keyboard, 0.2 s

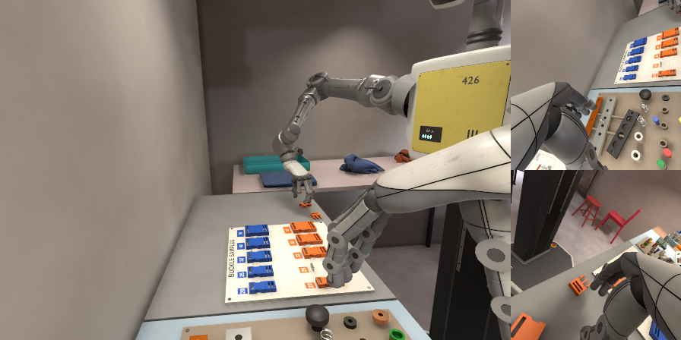R 169 356 989, 0 100 -1, 45 0 -89, 56, tips 13 15 134, 26 87 135, 7 86 135, -11 43 71. L 134 158 195, 0 100 0, 74 0 -67, 104, tips 9 10 133, 25 -112 135, 6 -113 135, -11 -113 131. Base. Camera 1224, -1 23 97, 100 4 0

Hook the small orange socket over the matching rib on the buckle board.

R> d17 f14 w43 q3 x1
